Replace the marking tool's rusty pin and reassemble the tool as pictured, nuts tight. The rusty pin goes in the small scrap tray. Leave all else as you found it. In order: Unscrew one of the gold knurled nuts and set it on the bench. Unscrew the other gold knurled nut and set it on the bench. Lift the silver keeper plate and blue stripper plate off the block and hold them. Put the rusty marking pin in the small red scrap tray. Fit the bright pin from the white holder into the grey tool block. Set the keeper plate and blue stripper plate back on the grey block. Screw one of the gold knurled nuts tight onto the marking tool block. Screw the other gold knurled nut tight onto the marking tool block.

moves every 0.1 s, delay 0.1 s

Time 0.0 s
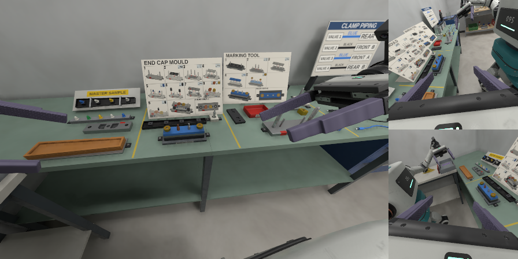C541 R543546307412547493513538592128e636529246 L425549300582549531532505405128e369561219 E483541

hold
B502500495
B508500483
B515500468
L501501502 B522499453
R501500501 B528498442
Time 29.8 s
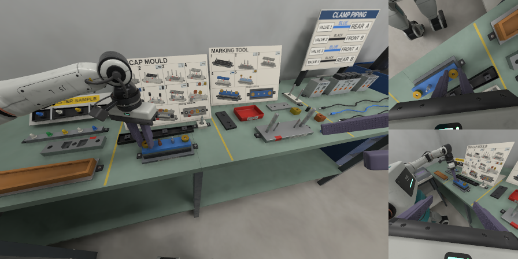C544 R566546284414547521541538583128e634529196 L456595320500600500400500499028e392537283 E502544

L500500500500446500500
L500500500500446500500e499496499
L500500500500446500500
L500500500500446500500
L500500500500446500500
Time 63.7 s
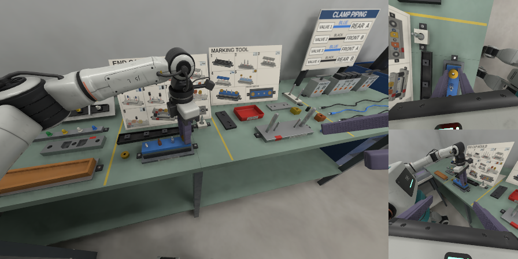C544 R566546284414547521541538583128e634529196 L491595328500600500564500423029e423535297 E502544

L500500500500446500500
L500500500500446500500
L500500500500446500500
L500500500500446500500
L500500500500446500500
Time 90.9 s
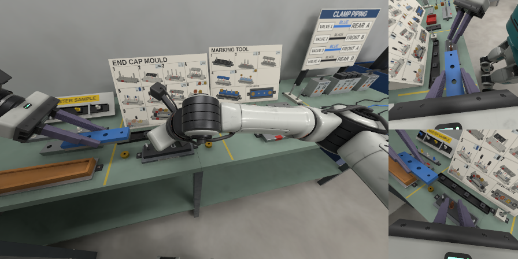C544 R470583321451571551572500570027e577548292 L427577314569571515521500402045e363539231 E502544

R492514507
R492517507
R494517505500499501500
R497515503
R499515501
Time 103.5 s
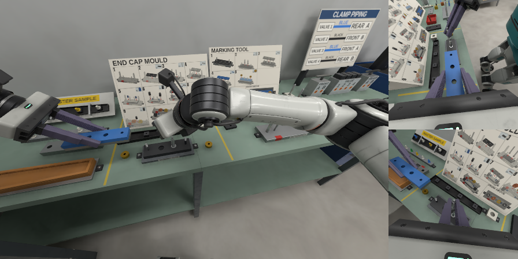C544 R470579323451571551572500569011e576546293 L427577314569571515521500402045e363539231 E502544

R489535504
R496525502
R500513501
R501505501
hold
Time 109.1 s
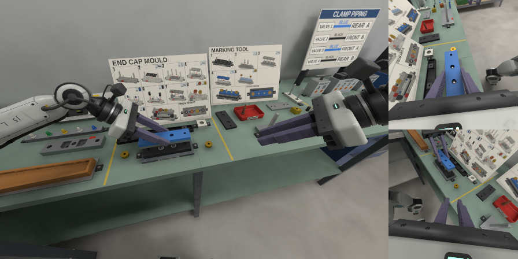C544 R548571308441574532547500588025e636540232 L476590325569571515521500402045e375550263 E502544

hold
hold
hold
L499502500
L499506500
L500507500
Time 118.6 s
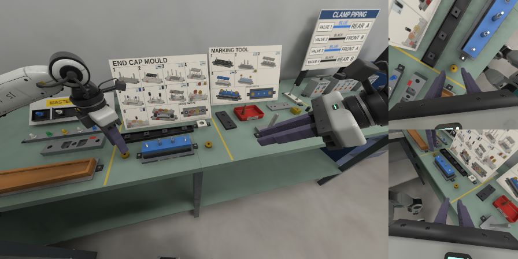C544 R548571308441574532547500588025e636540232 L433594318500600500581500441049e378539268 E502544

L501510500
L501520500
L500523500
L500521500
L500518500
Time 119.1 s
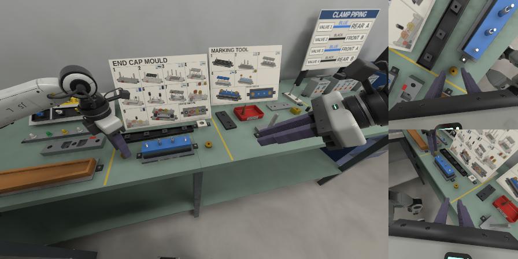C544 R548571308441574532547500588025e636540232 L433603318500600500581500441049e377543268 E502544

L500515500
L500509500500500500500
hold
L500500500
L500500500500500500467
hold
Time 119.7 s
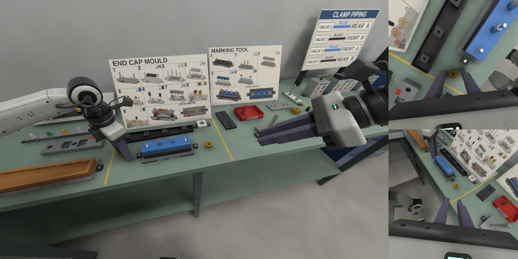C544 R548571308441574532547500588025e636540232 L433608318500600500581500441049e377544268 E502544

hold
hold
hold
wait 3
L500489500
L500477500e500490501
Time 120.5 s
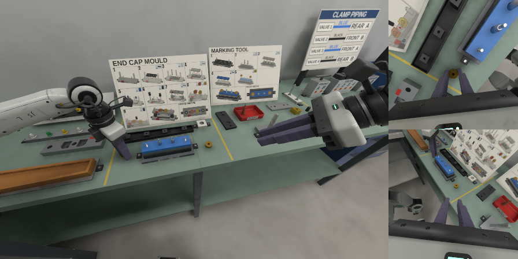C544 R548571308441574532547500588025e636540232 L433606318500600500581500441028e377544268 E502544

L500466500e501484503
L502460500500498500500
L514462502500493500500
L528469503499487500500
L538483504499483501500
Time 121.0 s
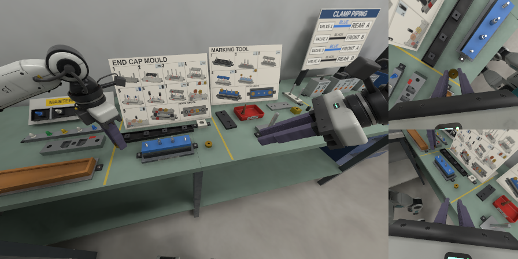C544 R548570308441574532547500588025e636540233 L437588318500600500585500447028e382535273 E502544

L542495505500481500500
L536502504500483500500
L527505503500487500500
L515509501501493499500
L505512500501497499500
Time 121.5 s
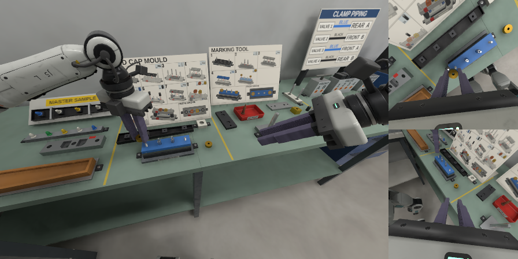C544 R548571308441574532547500588025e636540233 L456587320499600500597500474028e393535283 E502544

L500509500
hold
hold
L500500500
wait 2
L500503500
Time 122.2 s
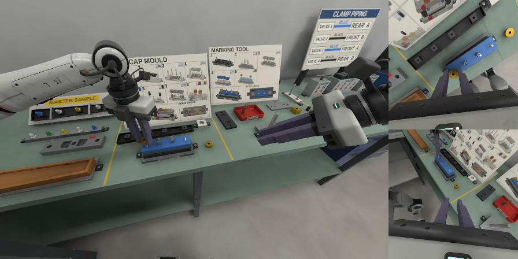C544 R548571308441574532547500588025e636540233 L456590320500600500597500475028e392536283 E502544

L500505501
L500506501
L500506500
L500505500
L500505500
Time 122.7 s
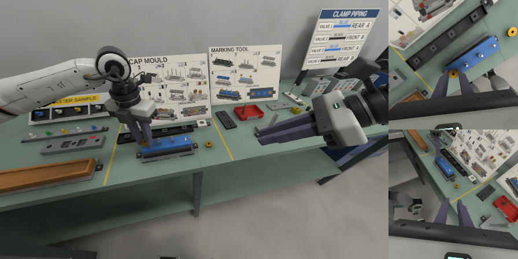C544 R548571308441574532547500588025e636540233 L456593321500600500597500475028e392538283 E502544

hold
hold
hold
L500501500500504500500
L500501499500523500500
L500501499500544500500
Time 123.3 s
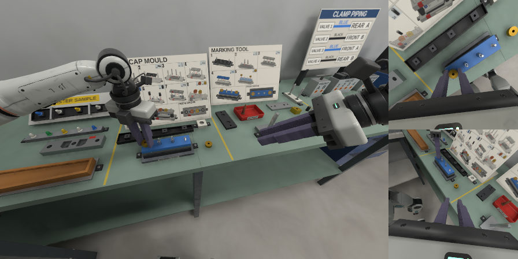C544 R548571308441574532547500588025e636540233 L456593321500600500595500469028e392538283 E502544

L500501499500553500500
L500501500500554500500e500498500
L500501500500555500500
L500501500500555500500
L499500500500554500500
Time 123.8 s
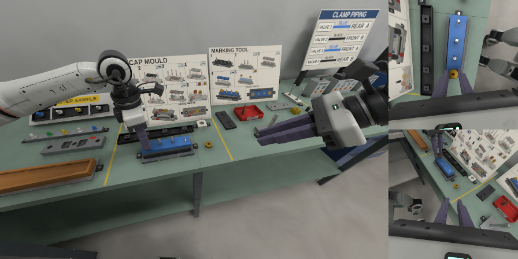C544 R548571308441574532547500588025e636540232 L456594320500600500525500403028e392539283 E502544

L499500500500554500500
L499500500500555500500
L499500500500555500500
L500500501500554500500
L500500501500554500500
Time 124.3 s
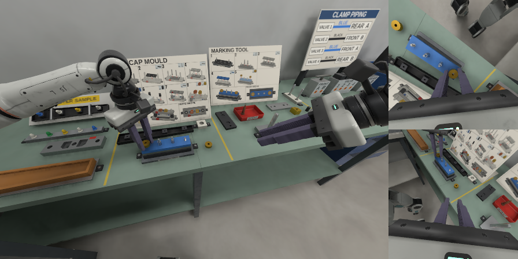C544 R548571308441574532547500588025e636540232 L456594320500600500422500437028e392540283 E502544

L500500501501555500500e499496500
L500500501501555500500
L500500501500554500500
L500500501500554500500
L500499501500555500500
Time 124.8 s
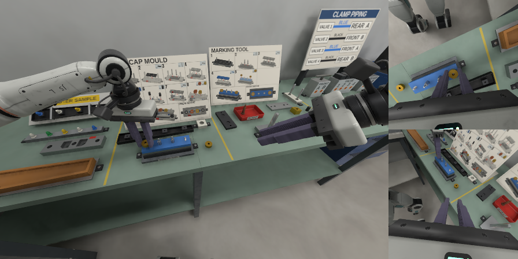C544 R548571308441574532547500588025e636540233 L456594320500600500403500525028e392539283 E502544

L500499501500551500500
L501499501500531500500
L501499501500511500500
hold
hold
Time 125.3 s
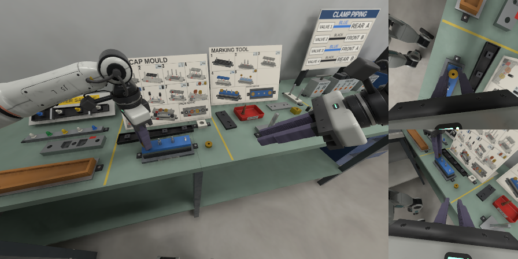C544 R548571308441574532547500588025e636540233 L456594320500600500434500575028e393539283 E502544

L501499501501500499510
L501499501501500499508
L501499501500499500500
hold
hold
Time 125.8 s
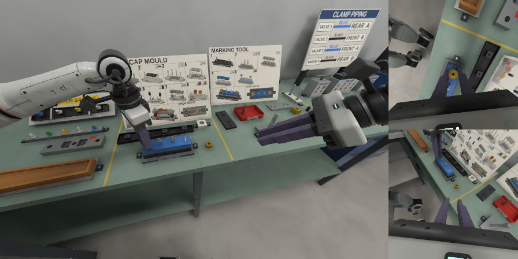C544 R548571308441574532547500588025e636540233 L456594321500600500434500575038e393539283 E502544

hold
L500501499500496500500
L500501500500477500500
L499500500500457500500
L500500500500448500500
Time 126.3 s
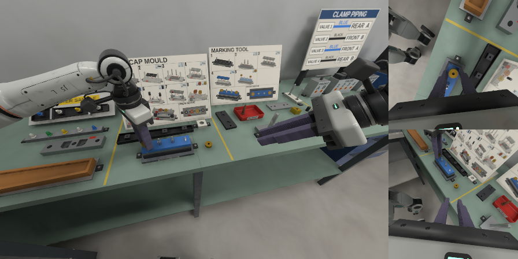C544 R548571308441574532547500588025e636540233 L456594321500600500418500557036e392539283 E502544

L500500500500446500500
L500500500500446500500e498496499
L500500500500446500500
L500500500500446500500
L500500499500446500500
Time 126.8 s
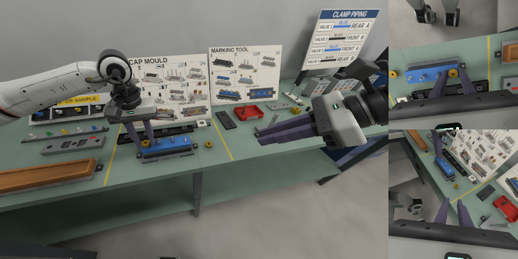C544 R548571308441574532547500588025e636540232 L456594320500600500409500459036e392539283 E502544

L500500500500446500500
L500500500500446500500
L500500500500446500500
L500500500500446500500
L500500500500446500500
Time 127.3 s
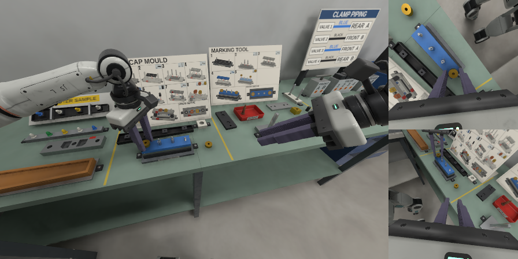C544 R548571308441574532547500588025e636540233 L456594320500600500488500401036e392539283 E502544

L500500500500446500500e499497500
L500500500501446500500
L500500500501446500500
L500500500500446500500
L500500500500446500500
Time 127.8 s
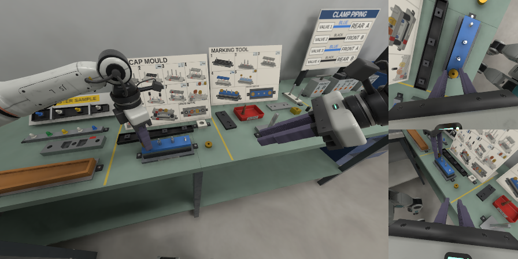C544 R548571308441574532547500588025e636540233 L456594320500600500579500438036e392538283 E502544

L501500500500446500500
L500500500500446500500
L500500500500446500500e499497500
L500500500500446500500
L500500500500447500500
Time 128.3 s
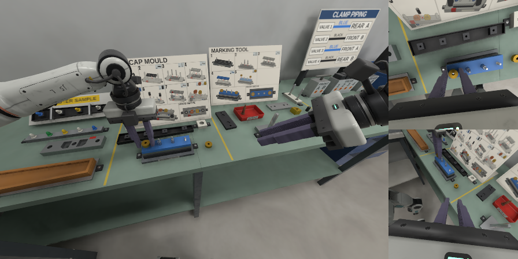C544 R548571308441574532547500588025e636539232 L456594321500600500593500536036e392538283 E502544

L500500500500446500500
L500500500500446500500
L500500500500446500500
Re501500500 L500500500500446500500e500496500
L500500500500450500500
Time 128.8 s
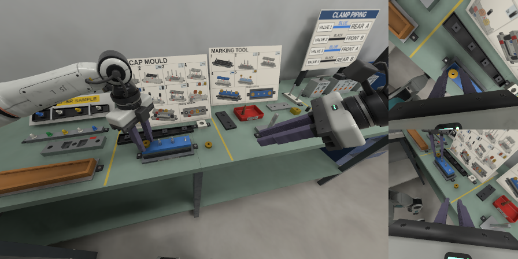C544 R548571308441574532547500588025e636540232 L456594321500600500518500598036e392538283 E502544

L500500500500469500500
hold
hold
L500500500500500500480
hold
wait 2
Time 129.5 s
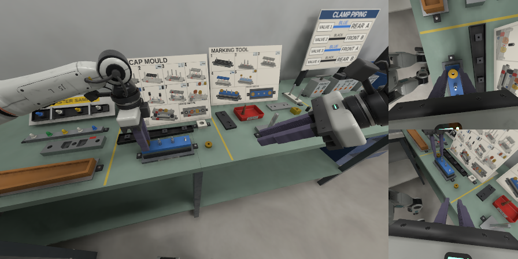C544 R548571308441574532547500588025e636539232 L456594321500600500480500598036e392537283 E502544

hold
L500500500
L500500500500504500500
L500500500500523500500
L500500500500543500500
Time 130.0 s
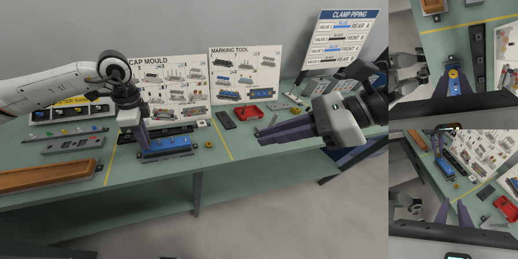C544 R548571308441574532547500588025e636539232 L456594320500600500487500599027e392537283 E502544

L500500500500552500500
L500500500500554500500
L500500500500554500500
L500500500500554500500
L500500500500554500500
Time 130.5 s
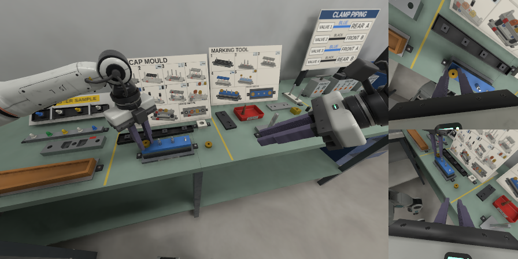C544 R548571308441574532547500588025e636539232 L456594320500600500576500565027e392539283 E502544

L500500500500554500500e500498501
L500500500500554500500
L500500500500554500500
L500500500500554500500
L500500500500554500500
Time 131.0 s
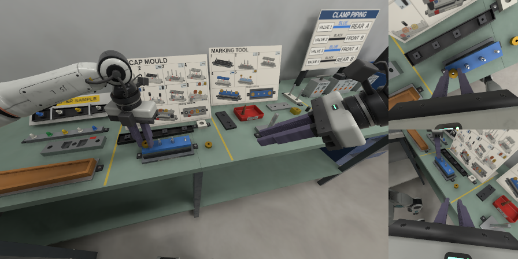C544 R548571308441574532547500588025e636539232 L456594320500600500595500469027e392539283 E502544

L500500500500554500500
L500500500500554500500
L500500500500554500500
L500500500500554500500e499497500
L500500500500554500500
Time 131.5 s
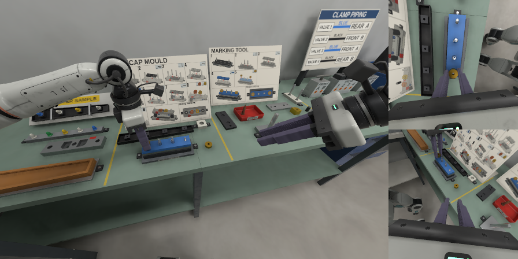C544 R548571308441574532547500588025e636540232 L456594320500600500523500403027e392539283 E502544

L500500500500554500500
L500500500500554500500
L500500500500554500500
L500500500500555500500
L500500500500555500500
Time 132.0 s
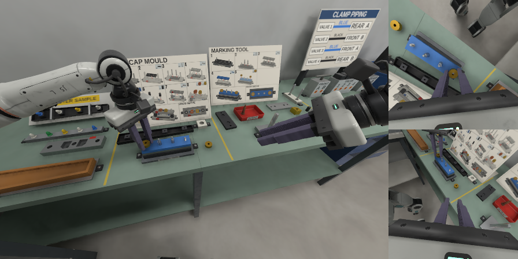C544 R548571308441574532547500588025e636539232 L456594320500600500428500430027e392539283 E502544

L500500500500554500500
L500500500500554500500
L500500500500554500500e499496500
L500500500500554500500
L500500500500554500500
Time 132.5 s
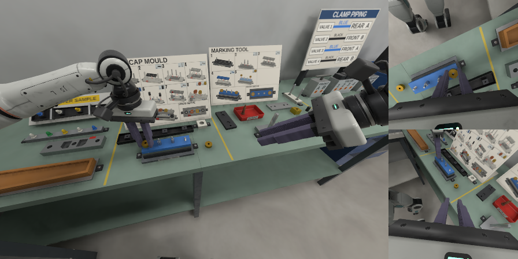C544 R548571308441574532547500588025e636540232 L456594320500600500403500526027e392539283 E502544

L500500500500550500500
L500500500500531500500
L500500500500511500500
hold
hold
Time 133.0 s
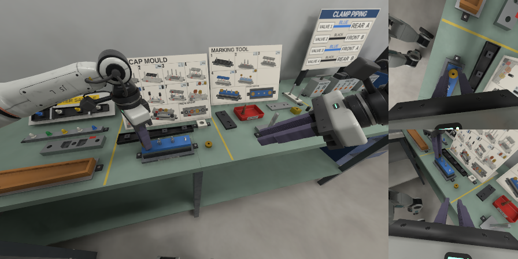C544 R548571308441574532547500588025e636539233 L456594320500600500434500575027e392539283 E502544

L500500500500500500510
hold
hold
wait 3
L500500500500496500500
L500500500500477500500
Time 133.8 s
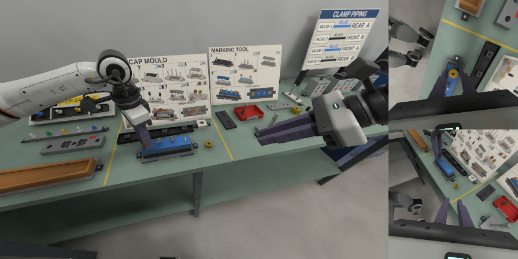C544 R548571308441574532547500588025e636539233 L456594320500600500433500575037e392539283 E502544

L500500500500457500500
L500500500500448500500
L500500500500446500500
L500500500500446500500
L500500500500446500500
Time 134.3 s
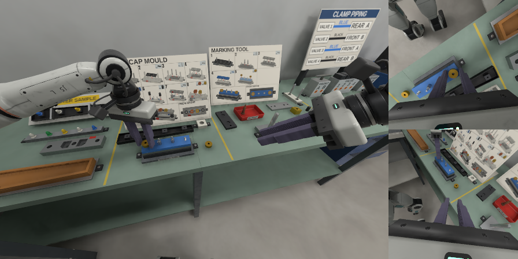C544 R548571308441574532547500588025e636539232 L456594320500600500400500499037e392539283 E502544

L500500500500446500500e500498500
L500500500500446500500
L500500500500446500500
L500500500500446500500
L500500500500446500500
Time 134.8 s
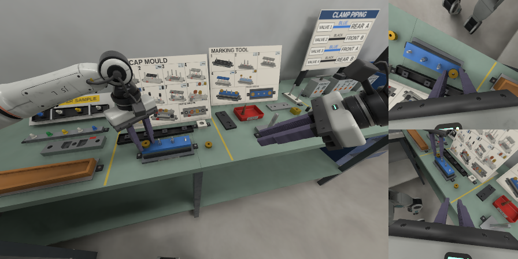C544 R548571308441574532547500588025e636540232 L456595320500600500449500414037e392540283 E502544

L500500500500446500500e499496500
L500500500500446500500
L500500500501446500500
L500500500501446500500
L500500500500446500500
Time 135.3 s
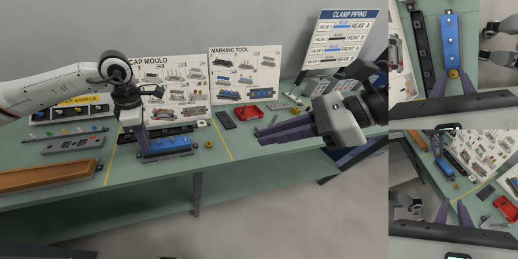C544 R548571308441574532547500588025e636539232 L456594320500600500556500417037e392538283 E502544

L500500500500446500500
L500500500500446500500
L500500500500446500500
L500500500500446500500e499498500
L500500500500446500500
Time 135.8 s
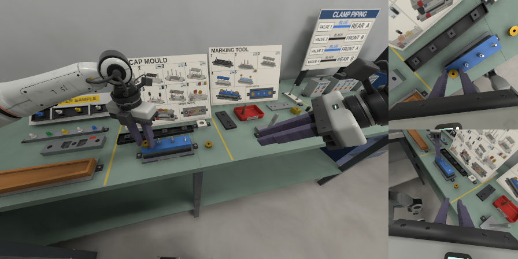C544 R548571308441574532547500588025e636539232 L456594320500600500600500495037e392538283 E502544

L500500500500446500500
L500500500500446500500
L500500500500446500500
L500500500500446500500e500497501
L500500500500446501500
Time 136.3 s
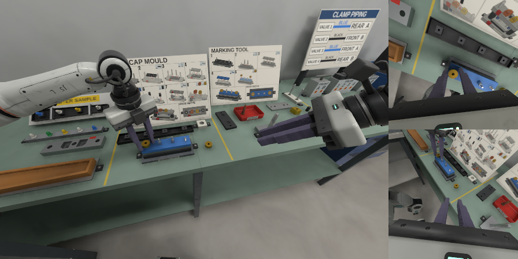C544 R548571308441574532547500588025e636539232 L456594320500600500556500583037e392538283 E502544

L500500500500446501500
L500500500500450500500
L500500500500469500500
hold
L500500500500499500500
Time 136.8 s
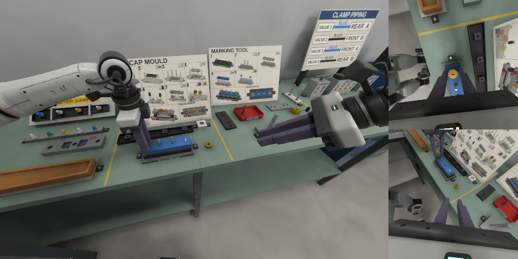C544 R548572308441574532547500588025e636539232 L456595320500600500480500598037e392538283 E502544

L500500500500500500480
hold
hold
hold
hold
hold
